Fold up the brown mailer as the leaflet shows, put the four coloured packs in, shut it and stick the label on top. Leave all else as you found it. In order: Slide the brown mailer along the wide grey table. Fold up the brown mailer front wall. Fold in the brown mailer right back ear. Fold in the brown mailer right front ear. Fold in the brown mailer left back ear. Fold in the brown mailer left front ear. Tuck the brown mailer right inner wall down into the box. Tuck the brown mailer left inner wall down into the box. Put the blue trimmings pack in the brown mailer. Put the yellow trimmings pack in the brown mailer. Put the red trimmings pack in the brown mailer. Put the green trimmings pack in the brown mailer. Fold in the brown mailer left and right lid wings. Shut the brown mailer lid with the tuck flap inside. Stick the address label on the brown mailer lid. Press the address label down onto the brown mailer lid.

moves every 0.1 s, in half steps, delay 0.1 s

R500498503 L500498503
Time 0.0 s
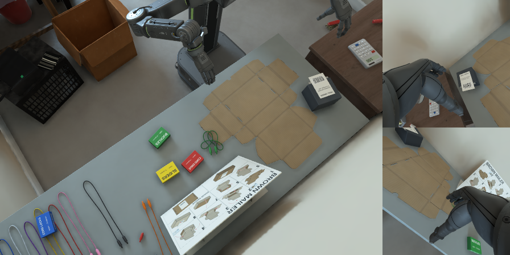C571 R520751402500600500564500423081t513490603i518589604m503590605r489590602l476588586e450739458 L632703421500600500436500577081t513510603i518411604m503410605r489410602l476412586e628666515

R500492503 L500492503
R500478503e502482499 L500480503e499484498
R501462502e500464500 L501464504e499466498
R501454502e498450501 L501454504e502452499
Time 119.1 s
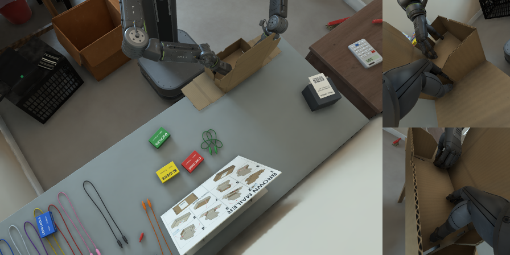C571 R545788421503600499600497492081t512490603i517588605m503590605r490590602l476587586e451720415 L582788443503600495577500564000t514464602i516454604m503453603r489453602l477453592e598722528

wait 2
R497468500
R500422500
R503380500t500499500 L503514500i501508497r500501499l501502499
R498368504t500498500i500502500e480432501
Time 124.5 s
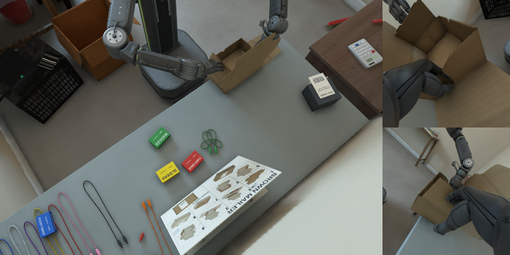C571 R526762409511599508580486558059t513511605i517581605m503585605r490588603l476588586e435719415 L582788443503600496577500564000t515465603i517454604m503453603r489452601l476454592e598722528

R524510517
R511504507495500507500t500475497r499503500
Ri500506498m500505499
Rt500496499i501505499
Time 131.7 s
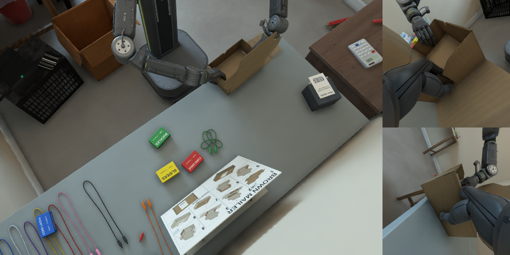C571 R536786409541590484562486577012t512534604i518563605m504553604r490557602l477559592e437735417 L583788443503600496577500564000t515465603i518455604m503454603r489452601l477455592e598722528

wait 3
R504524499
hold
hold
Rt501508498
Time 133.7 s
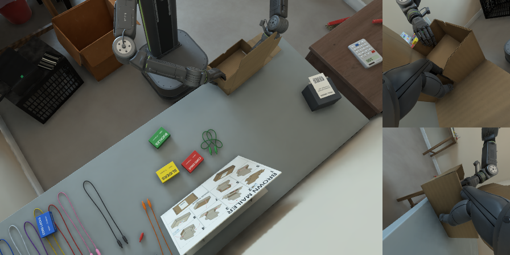C571 R537786410540590485562485577015t512531604i518564605m504552604r490555602l477557592e438736417 L583788443503600495577500564000t515465603i518455604m503454603r489452601l477455592e598722528

Rt501508498
hold
Rt501509497i500499500
Rt501509497
hold
Rt501510497
hold
R503516497t501503499i500499500m500502501r500498500l500499500
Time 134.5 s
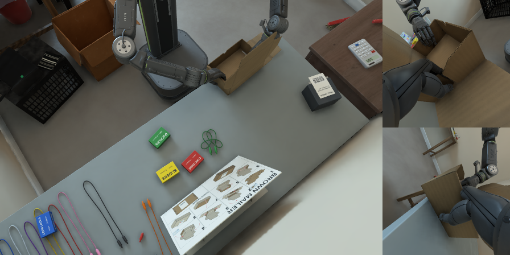C571 R537786409540590485562485577013t512532604i518563605m504552604r490555602l477557592e438736417 L583788443503600496577500564000t515465603i518455604m503454603r489452601l477455592e598722528

R506502498t501506498i500497500m500500501
R507492499t501503499i500499500r500499500
R507490499t500501500i500501500m500499499r500501500l500501500
R506488501t499500500i500503500m500500499r500503500l500502500 Lt500484493i499507497
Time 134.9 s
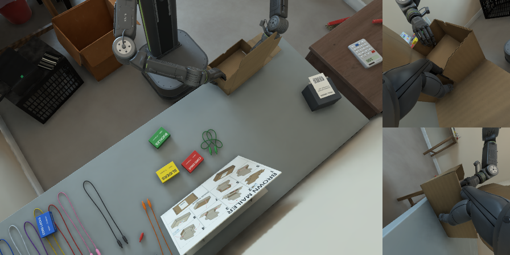C571 R537786409540590484562486577015t513530605i518562605m504552605r490554602l477556592e438735417 L583788443503600496577500564000t515465603i518455604m503454603r489452601l477455592e598722528

R504486502t498500499i500503500m500502499r500503500l500503500
R503480500t498503499i500501500m500501500r500501500l500501500
R503476500t499503499i500501500m500501500r500501500l500501500
R504472502t499498499i500505500m500505500r500505500l500505500
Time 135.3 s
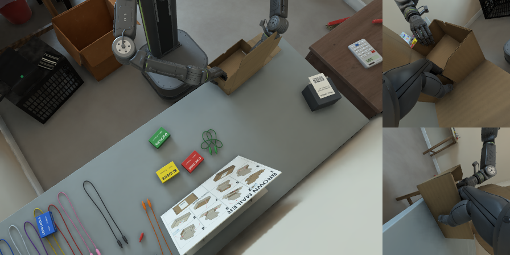C571 R538783409541590484562486577019t512527605i518564605m504554604r490556602l477558592e438734417 L583788443503600496577500564000t514465603i517455604m503454603r489452601l477455592e598722528

R504470505t499485499i500511500m500512501r500510500l500510500
R503476503t500480498i500511500m500512501r500510500
R501486502t500483499i500506500m500509501r500507500l500507500
Rt501494500i500501500e503492497
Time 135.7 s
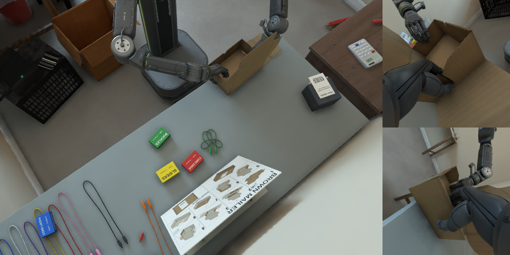C571 R538779410541590484562486577045t512513604i518575605m503565605r490566602l477567592e437732417 L583788443503600496577500564000t514465603i517455604m503454603r489452601l477455592e598722528

Rt501501501i500497500
R500500500i500496500
Ri500495500
R498492501t500496500i500501500m500505500r500505500l501504500 Lt501488495i500506498
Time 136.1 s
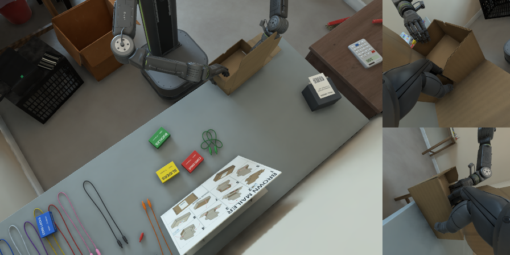C571 R538778410541590484562486577047t513511604i518572605m503567605r490568602l476570592e437731416 L583788443503600496577500564000t514465603i517455604m503454603r489452601l477455592e598722528

R497454505t500492500i500506500m500509500r500509500l501506499 L497508500t500496499i500502500
R495414509t500497500i500501500m500503500r500503500l500502500 L497506500t500501500i500499500m500499500r500499500l500499500
R498402517503502503500t500494500i500504500m500505500r500505500l500504499 L497502500t500501500i500498500m500498500r500498500l500498500
R504416520505508506500t500497500i500501500r500502500e501454494 L496498501t500499500i500499500m500499500r500499500l500499500
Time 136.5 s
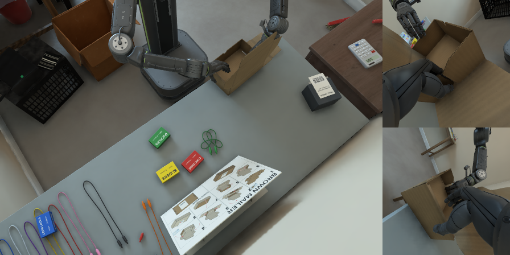C571 R538770411541590484562485577056t513506605i518574605m503573605r489574603l477574592e436729416 L583788443503600496577500564000t515467603i517455604m503454603r489452601l477454592e598722528

R512448521508514509500t500491500i500508500m500508500r500508500l500507497e513460494 L496494501t499500500i500499500m500499500r500499500l500499500
R516474520510518512500t500497500i500502500m500502500r500502500l500502499 L497482503t499503500i500497500m500497500r500497500l500497500
R519494521511520517500t500494500i500506500m500506500r500506499l500505498 L497444505t499512500i500489500m500490501r500491501l499488500e505472509
R521502519511522517500t500497500i500503500e524486498 L496404508t499507501i500494501m500495502r500497501l500494500e507448515
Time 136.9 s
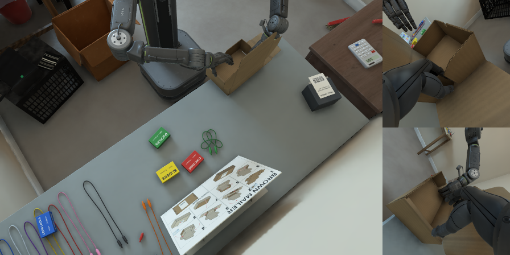C571 R540761414535593485569486571068t513499605i518579605m503579605r489579603l477578591e437722415 L582787443503600496577500564005t514469603i517452604m503451603r489449601l478451592e599721528

R523504520513522516500t500492499i500508499m500509500r500509500l499508496e537484498 L496382521500496500500t499509501i500491501m500492502r500493501l500492500e510438528
R525506521513522516500t500497500i500503500m500503500r500503500l500504498 L499388540500490500500i500496501m500495501r500496500l500494500e514440546
R526506520514522517500t500494498i500506498m500507499r500507500l500505497 L505422570501478502500t499509500i500491500m500490500r500490500l500490500e518452580
R526506523511522517500t500498500i500501500m500502500r500502500l500503498 L513460600503466503500t499503500i500498500m500497500r500498500l500496500
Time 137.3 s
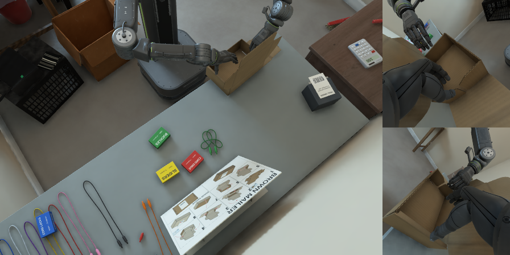C571 R543762417523597488578489561081t513492604i518586605m503586606r489586602l477584588e442718415 L582769447504600496575500566024t513479604i517442605m503441605r489442602l477441592e600712533

R527506524511522517500t500494497i500506497m500507498r500507498l499507496 L517490620504456505500t500507500i500494500m500494500r500494500l500494500
R528506521511522517500t500497499i500502500m500501500r500501500l499503498 L517502630502452506500t500503500i500497500m500497500r500498500l500497500
R526508520513522516500t500494497i500505497m500506497r500506497l500506496 L516506631502452506500t500508500i500492500m500492500r500492500l500494500
R525510518513522516500t500497499i500504498m500503499r500503499l500503498 L516508628504452505500t500503500i500498500m500497500r500498500l500498500
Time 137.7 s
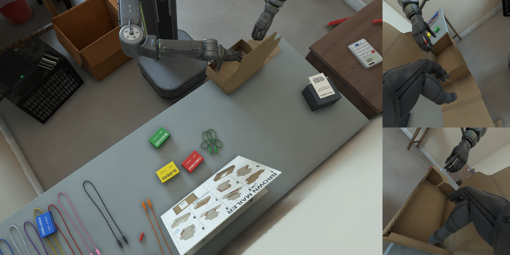C571 R548764421512599493587494550081t513487602i518590604m503591604r489592601l476589585e449716415 L585766466502600498556501583037t513485604i518436605m503435605r489436602l477434592e603708555

R523514515513522516500t500493496i500509495m500508495r500508495l500507494 L519516623504454505500t500507500i500494500m500493500r500493500l500493500
R520522515511520517500t500489494i500512492m500511493r500509493l499511491 L528526614501462504500t500503500i500498500m500498500r500498500l500497500
R518556513507514512500t498486490i500513491m500513491r501511491l498511489e538512505 L547546600495482507500t500507500i500492500m500493500r500493500l500493499
R516594513t499489492i500511491m500511492 L566566588491504508500t500502500i500498500m500498500r500498500l500499500
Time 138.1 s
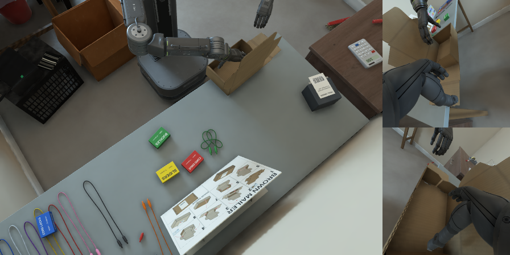C571 R551767424501600499592499538081t513478598i518601597m503602598r489601595l476598577e456714416 L589769487500600498534502594049t513491604i518430605m503429605r489430602l477428592e599712579

R509622508t501494494m500507494r500508494l499505494 L580582577488518507500t500507500i500493500m500493500r500493500l500495498
R503626503t501497496 L584592566485524507500t500502500i500498500m500498500r500498500l500499500
R498604501 L574600553481522508500t500507500i500493500m500493500r500493500l499494498
R496576501e513540507 L561606541475518510500t500511500i500493501m500490500r500490500l499491496
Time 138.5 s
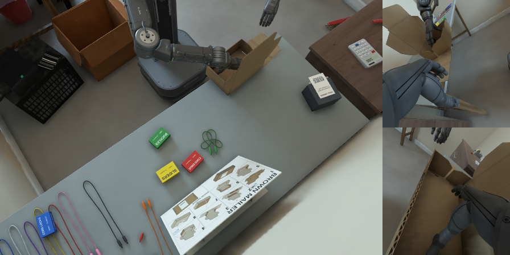C571 R553788425499600500593501536081t513469589i518610590m503611591r490610588l474605570e461725417 L603785500493599489544512589061t512497604i518424605m503423605r489424603l477422591e595718590

R496544501 L539596525475510510500t500515498i500485498m500485499r500485499l500491496
L522578511478504508500t500517495i500483494m500483495r501484496l500487492
L510564502482500507500t501517492i500485492m500482491r501483492l499484489
Rm501498502 L506558498483500508500t500517490i500482488m500485490r500485491l498484487e507540471
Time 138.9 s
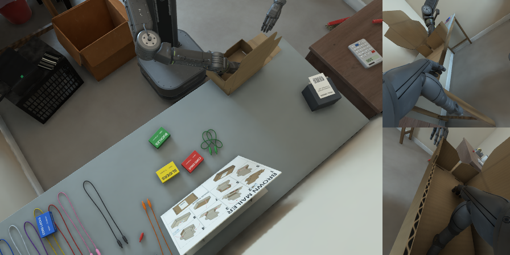C571 R553792425501600500593499536081t512468589i518611589m503613589r489611588l474605570e461727418 L608799503487596477546527584081t513517600i518405601m503403601r490404599l477408583e597722584

Rm501497503 L498554488483502508500t499514489i500485489m500487490r500486490l497486487e501556479
L473544460485504507500t500509492r500490492l498492491e498566478
R497510503t501501500m501496503 L451530436489506506500e497562474
Ri499499501m501496504 L454516442m500498499
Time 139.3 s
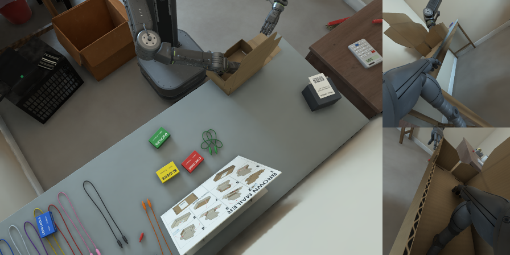C571 R553792425501600500593499536081t512468589i518611589m503613589r489611588l474605570e461727418 L606807499482594469546535581081t512530590i518391590m503391591r490391589l474396572e597728581

Lt500501499
Rm500495505
hold
hold
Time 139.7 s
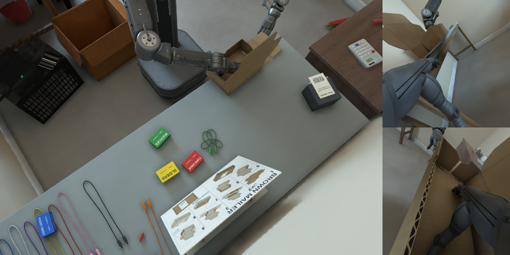C571 R553792425502600500593498536081t512469588i517610590m503613590r489611588l474605570e461727418 L602808493481593468547537580081t513531589i518390590m503389591r490389588l474396571e597734579

Rt502501501m501494504 L500496500
Ri500499500 L500478500499502498500
L502456499500504500500
Rt502501502m501493505 L506428498505508496500
L508410494511510494500t500498502i500502502m500502502r500502502l500501501
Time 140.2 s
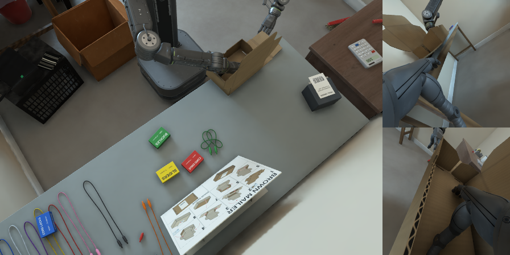C571 R553792425502600500593498536081t513469588i517610590m503612590r489611588l474605570e461727418 L602805493481593468548537579081t513531589i518390590m503389591r490389588l474396571e597732580

L504398486511510491500t500497502m500501500
Rm502492505 L496394475511510491500t500491506i500505503m500503501r500505504l501503503
L489396460508512494500t500482510i500510505m500506502
Ri500501500 L483402447506512498500t500480511i500511506m500506503r500505504l501502502
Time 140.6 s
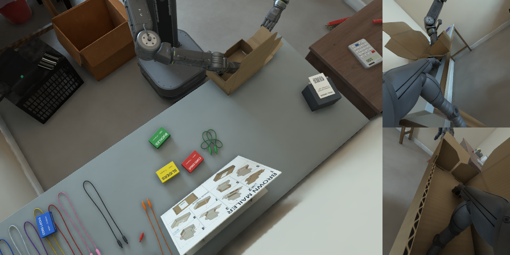C571 R553792425502600500593499536081t513469589i517610590m503612590r489611588l474605570e461727418 L603789492483595475554531578081t513528592i518393592m503392592r490392590l475399574e598726581

Rm502492506 L479412435503512500500t501476510i499513506m500507503
Rm502491506 L477422426500514500500t501481506i499510504m500505502r500504503l500501500
L475432418498514501500t501482504i500509504m500505503r500504503l500501501
Ri500499500 L471440413497516503500t501487502i500507503m500504503r500505503l500502502
